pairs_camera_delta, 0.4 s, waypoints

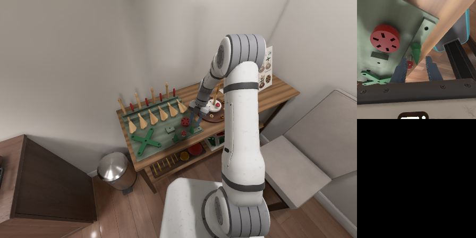R 93 22 842, -23 84 49, 85 42 -33, 37. Camera 776, 0 -61 -79

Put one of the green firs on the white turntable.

position x=-5 y=+23 z=+13 rotation rx=+0.0 ry=+0.0 rz=+0.1
